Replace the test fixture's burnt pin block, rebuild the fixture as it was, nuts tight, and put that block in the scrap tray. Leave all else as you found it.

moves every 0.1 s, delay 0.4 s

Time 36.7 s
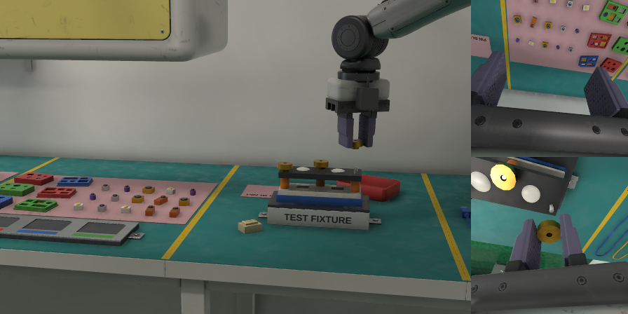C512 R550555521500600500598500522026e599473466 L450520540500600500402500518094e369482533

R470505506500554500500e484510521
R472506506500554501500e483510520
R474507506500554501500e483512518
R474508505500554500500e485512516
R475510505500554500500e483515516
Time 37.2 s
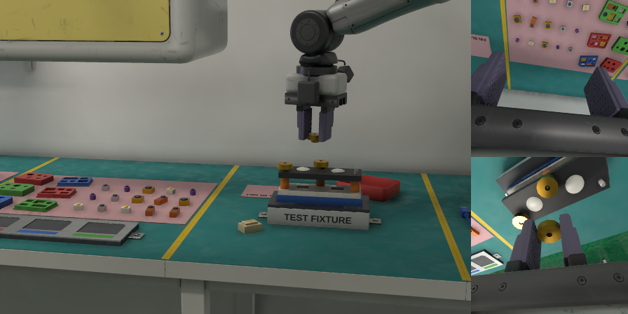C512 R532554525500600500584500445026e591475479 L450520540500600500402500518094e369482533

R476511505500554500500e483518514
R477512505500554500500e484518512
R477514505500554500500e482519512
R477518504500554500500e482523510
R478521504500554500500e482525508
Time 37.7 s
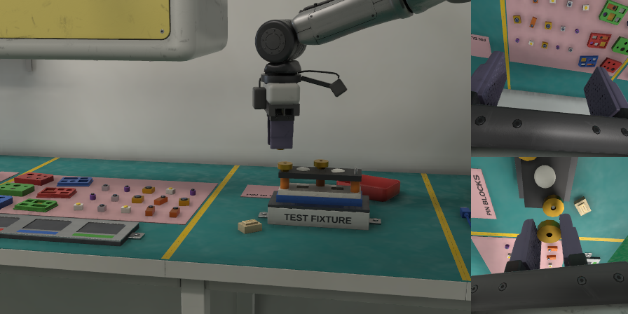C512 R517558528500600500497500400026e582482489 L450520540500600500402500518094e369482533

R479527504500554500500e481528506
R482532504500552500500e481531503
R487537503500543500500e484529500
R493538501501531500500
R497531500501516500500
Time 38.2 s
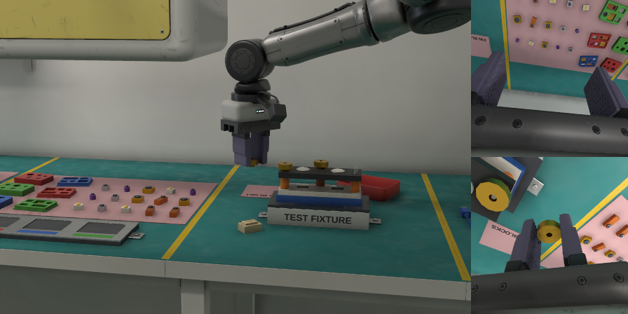C512 R504567531501600500413500451026e572494495 L450520540500600500402500518094e369482533

R499522500
R500513501500501500500
R501508500500501500511
hold
hold
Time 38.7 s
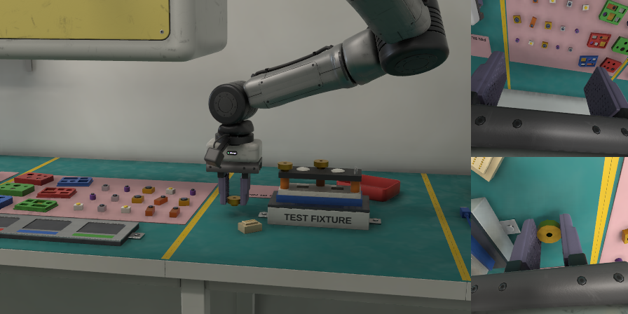C512 R498586532500600500401500517026e564508495 L450520540500600500402500518094e369482533

hold
hold
hold
hold
hold
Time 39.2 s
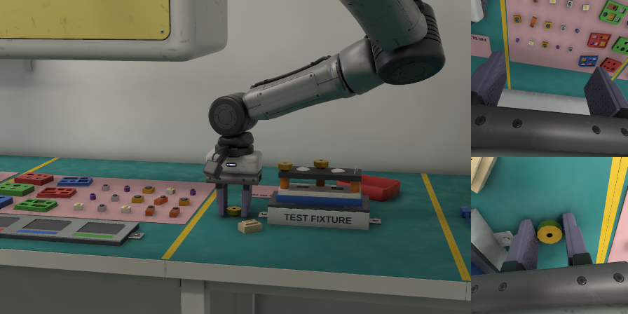C512 R498590532500600500402500518036e563511495 L450520540500600500402500518094e369482533

R500494500
R500486500
R500477501
R501471501500501500500
R503465500500507500500e510481502
R507462499500516500500e513480500
R516462500500530500500e519483493
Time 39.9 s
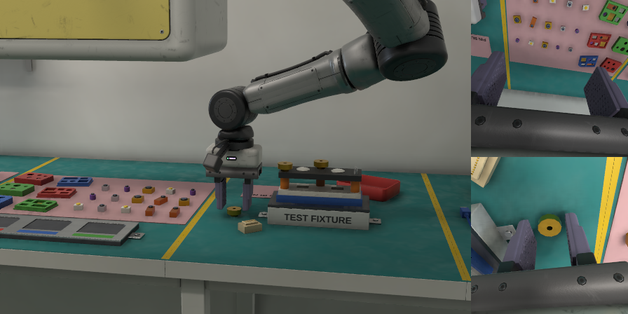C512 R498586532500600500402500518037e564509495 L450520540500600500402500518094e369482533

R526463499499542500500e525486486
R533470498499547500500e527489481
R537477499500549500500e527491478
R540483499500550500500e527493475
R543488499500549500500e526495473
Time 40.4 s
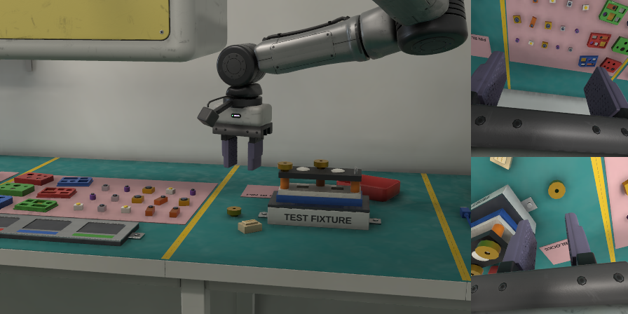C512 R503566532500600500414500551037e571500494 L450520540500600500402500518094e369482533

R544494498500544500500e523496473
R541499498500536500500e520495475
R531505499500523500500e513498482
R520510500500512500500e507503488
R509516500500505500500
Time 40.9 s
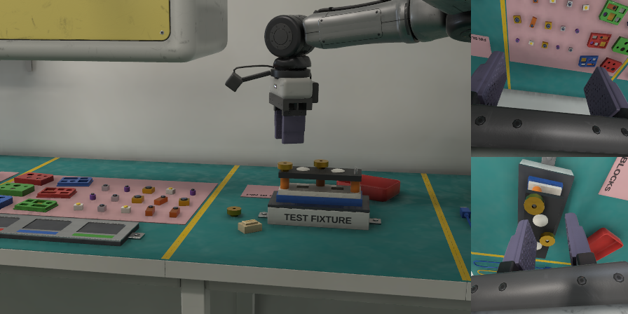C512 R525555532500600500488500599037e586495481 L450520540500600500402500518094e369482533

R502521500
R499521500
R500517500
R500511500
R500505500
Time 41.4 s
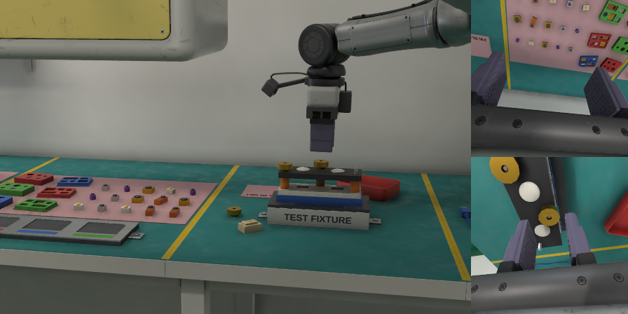C512 R537560531499600500520500598037e592496472 L450520540500600500402500518094e369482533

R500502500
hold
hold
hold
hold
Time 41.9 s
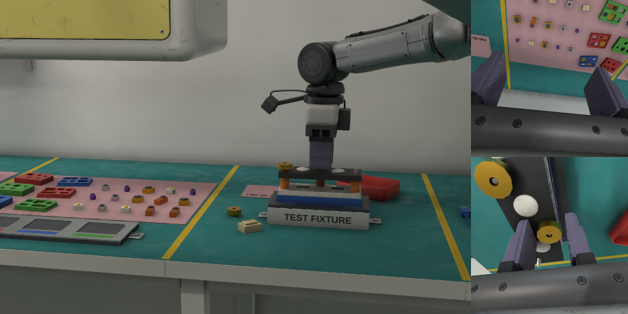C512 R537567531499600500520500598037e591499472 L450520540500600500402500518094e369482533

R500499500500500499478
hold
R500500500
hold
hold
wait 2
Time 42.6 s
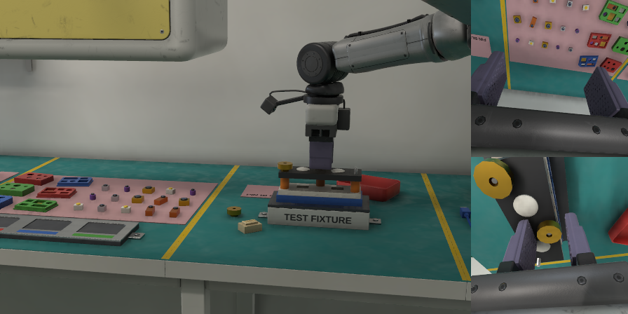C512 R537567531500600500519500598033e590499472 L450520540500600500402500518094e369482533

hold
R500500500500496500500
R500500500500476500500
R500500500500453500500e501492503
R500500500500443500500
R500500500500442500500
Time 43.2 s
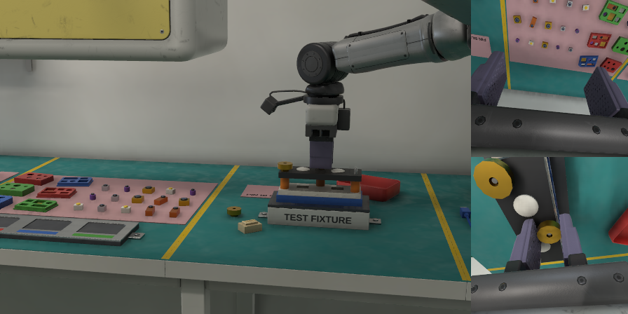C512 R537567531500600500519500598026e590499472 L450520540500600500402500518094e369482533

R500500500500441500500e500492504
R500500500500441500500
R500500500500441500500
R500500500500441500500e500491504
R500500500500441500500
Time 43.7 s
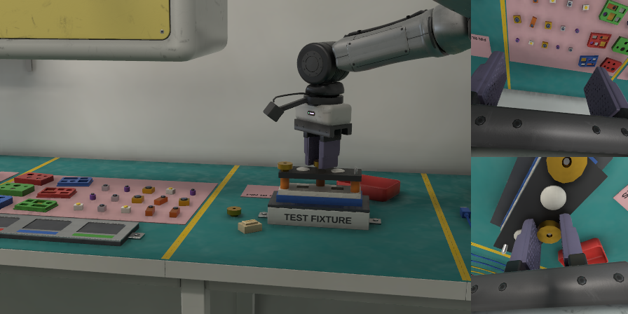C512 R537567531500600500426500567026e591495474 L450520540500600500402500518094e369482533

R500500500500442500500
R500500500500441500500
R501500500500441500500e499490505
R501500500500442500500
R501500500500442500500
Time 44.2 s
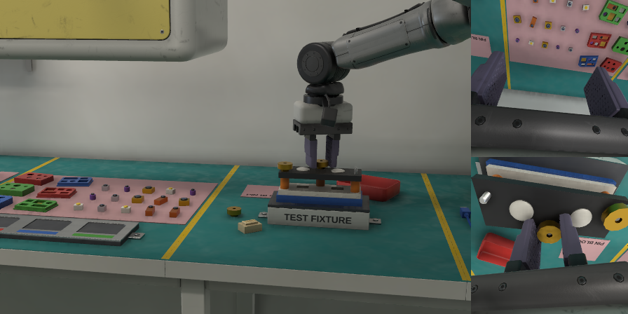C512 R537567531500600500407500464026e591492476 L450520540500600500402500518094e369482533

R501500500500442500500
R501500500500441500500e499491504
R501500500500441500500
R501500500500441500500
R501500500500442500500
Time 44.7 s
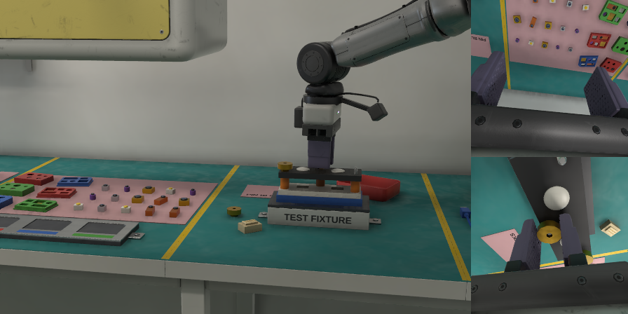C512 R537567531500600500492500400026e590488478 L450520540500600500402500518094e369482533

R501500500500442500500e499493503
R501500501500441500500
R501500501500441500500
R500500501500442501500e499493503
R500500501500445501511
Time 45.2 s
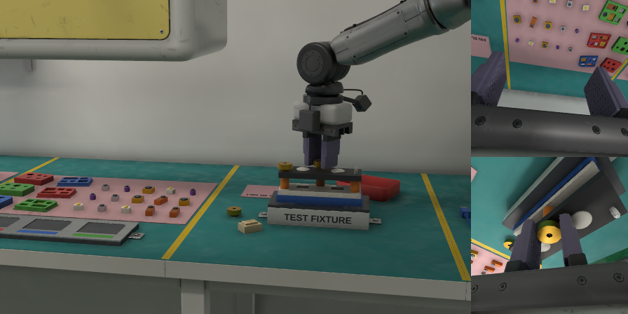C512 R537567531500600500586500448026e590484480 L450520540500600500402500518094e369482533

R500500501500466501500
R500500501500488500500
R500500500
hold
hold
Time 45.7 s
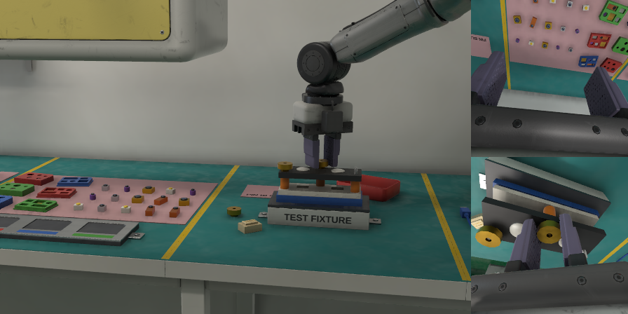C512 R537567531500600500592500540031e589481481 L450520540500600500402500518094e369482533

hold
R500500500500523500500
R500500500500547500500
R500500500501555500500e502503497
R500500500501555500500
R500500500500555500500
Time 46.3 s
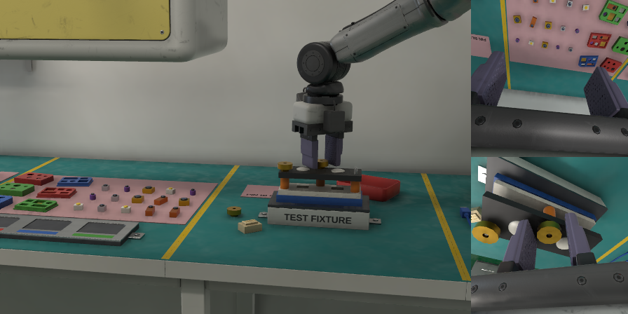C512 R537567531500600500596500529037e589482481 L450520540500600500402500518094e369482533

R500500500500554500500
R500500500500554500500e501503498
R500500500500555500500
R500500500500555500500
R500500500500555500500
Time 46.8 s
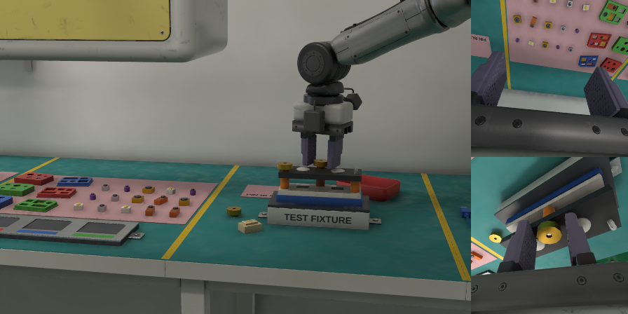C512 R537567531500600500574500433037e590485479 L450520540500600500402500518094e369482533

R500500500500555500500e500505498
R500500500500554500500
R500500500500555500500
R500500500500555500500
R500500500500555500500e500506498
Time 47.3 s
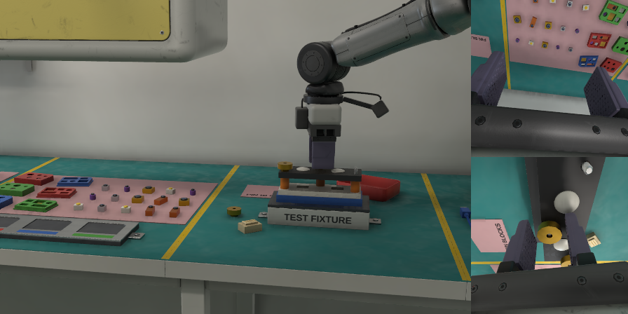C512 R537567531500600500489500401037e590488478 L450520540500600500402500518094e369482533

R500500500500555500500
R500500500500555500500e500505498
R500501499500554500500
R500500500500554500500
R500500500500555500500e500507497
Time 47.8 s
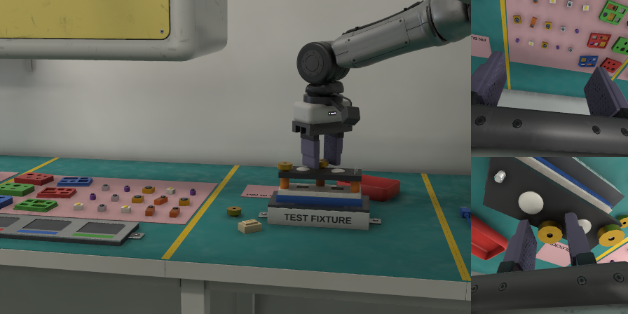C512 R537566531500600500405500469037e591492476 L450520540500600500402500518094e369482533

R500500500500555500500
R500500500500555500500e500506497
R500500500500555500500
R500500500500555500500
R500500500500554500500e500506497
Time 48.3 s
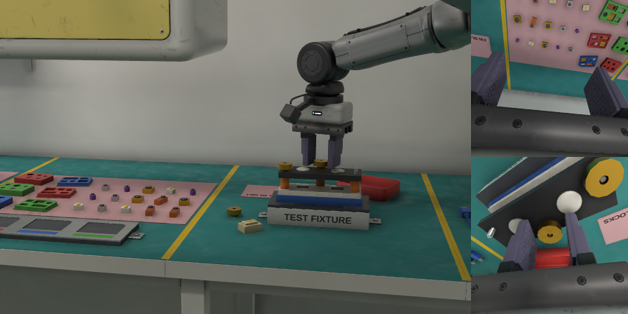C512 R537566531500600500419500558037e591495475 L450520540500600500402500518094e369482533

R500500500500551500478
R500500500500531500500
R500500500500511500500
hold
R500500500500496500500
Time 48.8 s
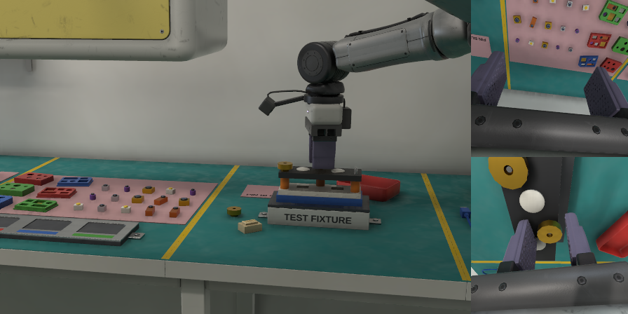C512 R537567531500600500508500600037e590498473 L450520540500600500402500518094e369482533

R500500500500475500500
R500500500500453500500e501491504
R500500500500443500500
R500500500500441500500
R500500500500442500500e500493503
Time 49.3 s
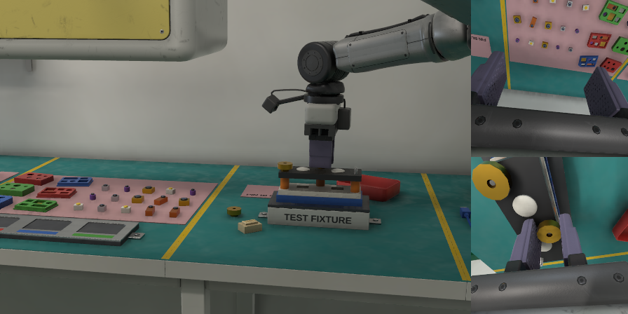C512 R537567531500600500520500598025e590500472 L450520540500600500402500518094e369482533

R500500500500442501500
R500500500500441501500e501491503
R500500500501441500500
R500500499501441500500
R500500499500442500500e500492503
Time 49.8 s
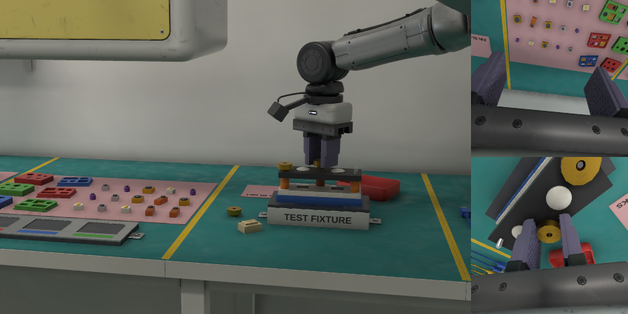C512 R537566531500600499424501565025e591496474 L450520540500600500402500518094e369482533

R501500499500442500500
R501500499500441500500
R501500500500441500500e499492504
R501500500500442499500
R501500500500442499500
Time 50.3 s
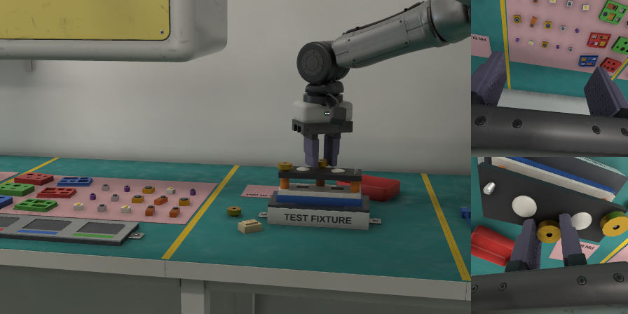C512 R537566531500600500408500460025e591492476 L450520540500600500402500518094e369482533

R501500500500441500500
R501500500500441500500e499491504
R501500500500441500500
R501500500500441500500
R501500500501442500500
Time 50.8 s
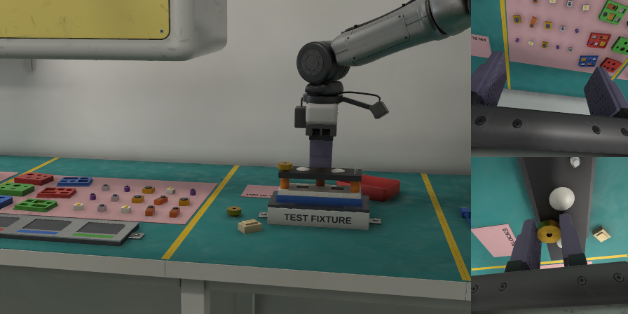C512 R537566531500600500495500400025e590488478 L450520540500600500402500518094e369482533

R501500501501441500500e499493503
R501500501501441500500
R500500501500441500500
R500500501500446500512e499493503
R500500501500466500500
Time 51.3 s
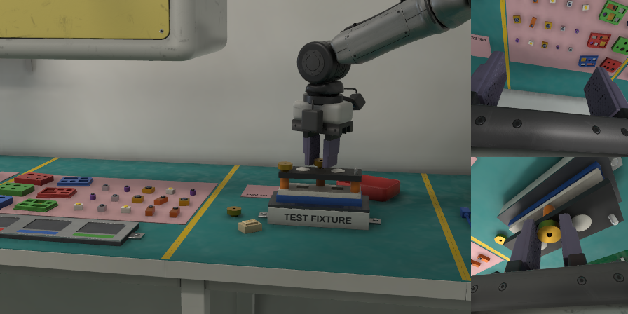C512 R537566531500600500592500462025e590484480 L450520540500600500402500518094e369482533

hold
hold
hold
hold
hold
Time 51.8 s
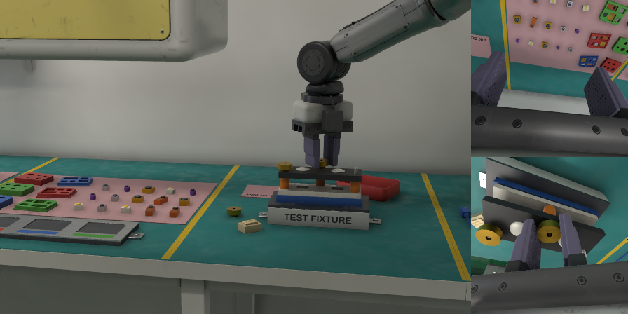C512 R537566531500600500594500535026e589481481 L450520540500600500402500518094e369482533

hold
R500500500500524500500
R500500500500549500500
R500500500500558500500e502503497
R500500500500558500500
R500500500500559500500
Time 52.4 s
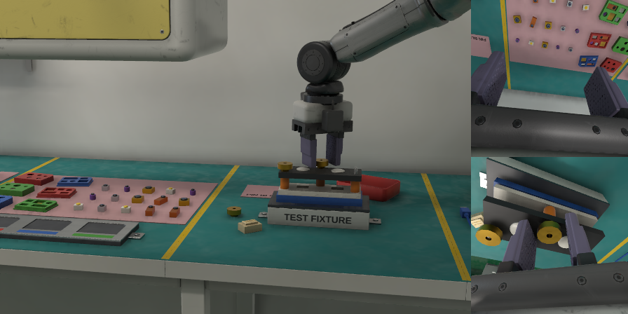C512 R537566531500600500595500530037e589481481 L450520540500600500402500518094e369482533

R500500499500559500500
R500500500500559500500e501506497
R500500500500558500500
R500500500500559499500
R500501500500559500500e500504499
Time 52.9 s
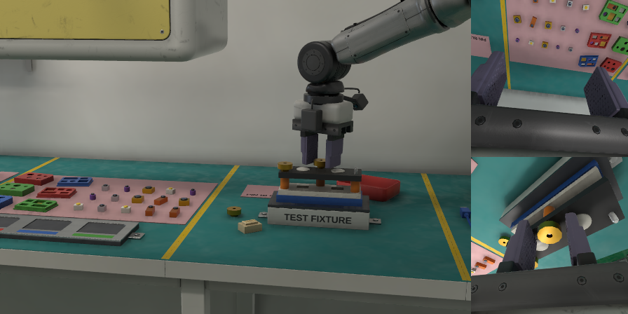C512 R537566531500600500570500429037e590484479 L450520540500600500402500518094e369482533

R500500500500558500500
R501500500500558500500
R500501500500559500500
R500500500500559500500
R500500500500558500500e500505498
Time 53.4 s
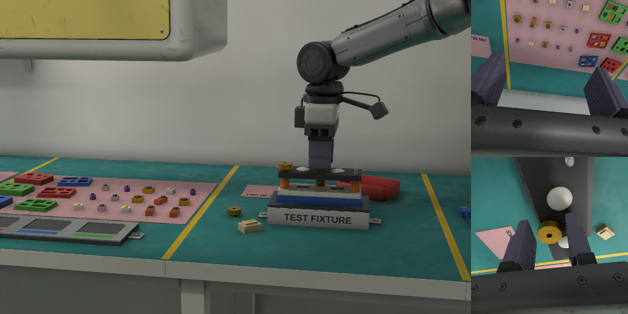C512 R537566531500600500468500405037e590488478 L450520540500600500402500518094e369482533

R500500500500558500500
R500500500500558500500
R500500500500559500500e500507497
R500501500500559500500
R500500500500559500500
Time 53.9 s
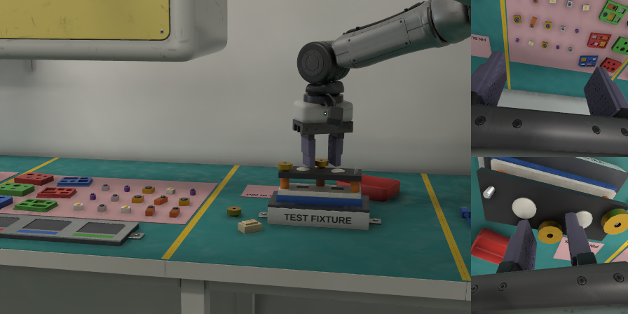C512 R537566531500600500401500487037e591492476 L450520540500600500402500518094e369482533

R500500500500558500500e500506497
R500500500500558500500
R500500500500559500500
R500500500500555500478e500506497
R499500500500534500500
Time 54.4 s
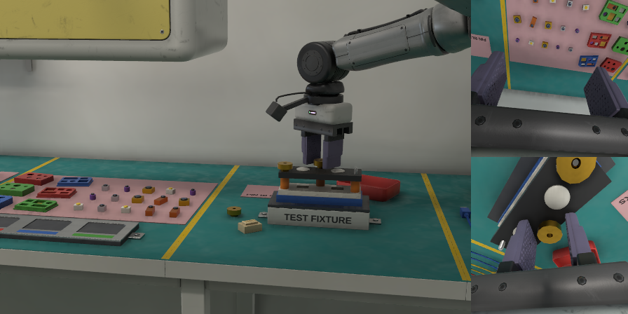C512 R537566531500600500444500583037e591496474 L450520540500600500402500518094e369482533

R500500500
hold
R500500500500496500500
R500500500500476500500
R500500500500453500500
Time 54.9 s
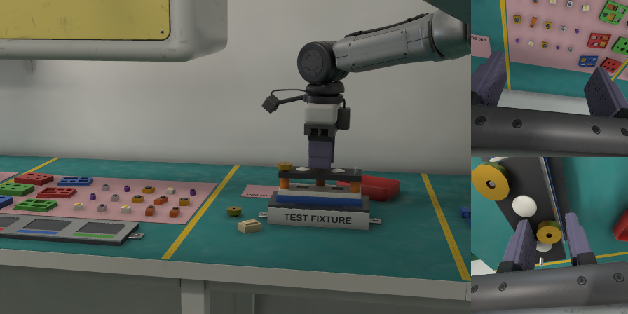C512 R537566531500600500526500596037e590499473 L450520540500600500402500518094e369482533

R500500500500443500500e501490504
R500500500500441501500
R500500500500441500500
R500500500500441500500
R500500500500441500500e500491504
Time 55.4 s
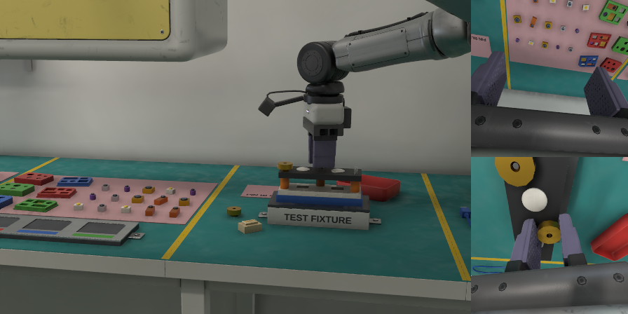C512 R537567531500600500469500595025e591497474 L450520540500600500402500518094e369482533

R500500500500441500500
R500500499500442500500
R500500499500442500500e500492503
R500500499500442501500
R501500500500441501500
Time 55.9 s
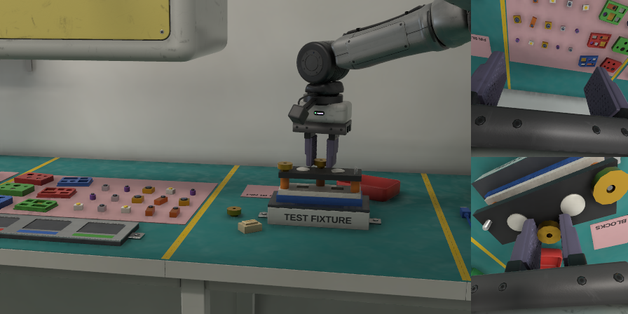C512 R537566531500600500401501513025e590493476 L450520540500600500402500518094e369482533

R501500500500442500500e500492503
R501500500500441500500
R501500500500441500500
R501500500500442500500
R501500500500442500500e498492505
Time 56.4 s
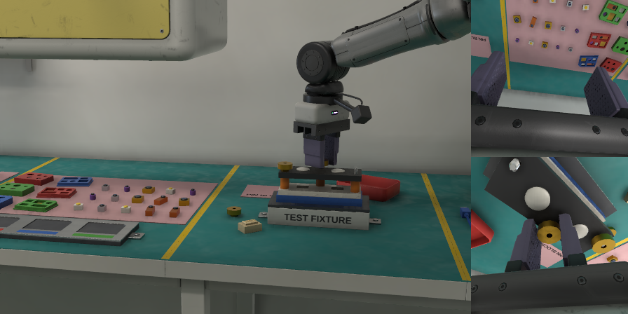C512 R537566531500600500435500424025e590490477 L450520540500600500402500518094e369482533

R501500500500442500500
R501500500500441500500
R501500500500441500500
R501500501500442500500e499493503
R501500501500441500500
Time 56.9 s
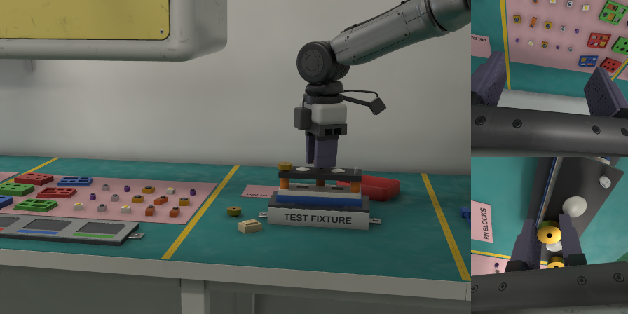C512 R537566531500600500549500413025e590485479 L450520540500600500402500518094e369482533

R500500501500441500500e498493504
R500500501500445500512
R500500501500466500500
R500500501500488500500
hold
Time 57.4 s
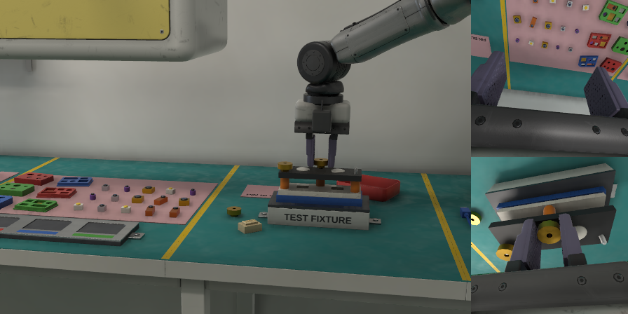C512 R537566531500600500600500505025e589482480 L450520540500600500402500518094e369482533

hold
hold
hold
hold
R500500500500525500500e501500499
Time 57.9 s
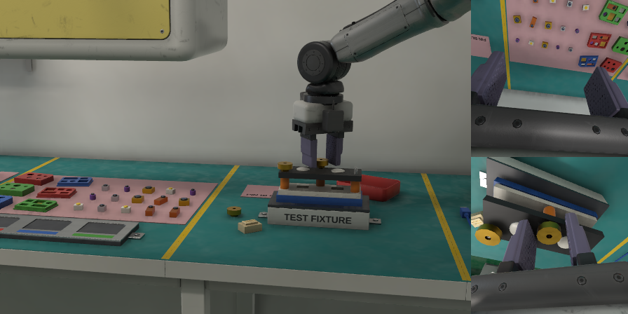C512 R537566531500600500593500536037e589481481 L450520540500600500402500518094e369482533

R500500500500550500500
R500499500500558500500
R500500500500558500500e502506496
R500501499500559500500
R500500500500559500500e501504498
R500500500500559500500
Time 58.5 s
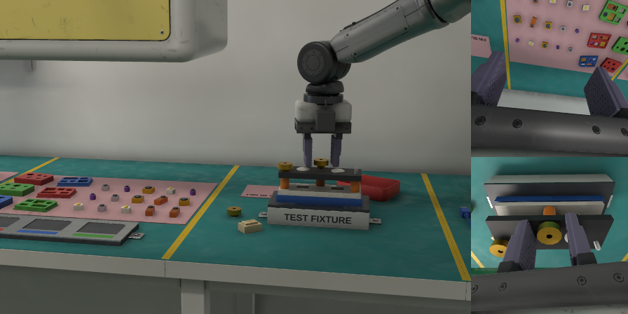C512 R537566531500600500597500478037e590483480 L450520540500600500402500518094e369482533

R500500500500558500500
R500500500500559500500
R500500500500559500500e500505498
R500500500500558500500
R500500500500559500500
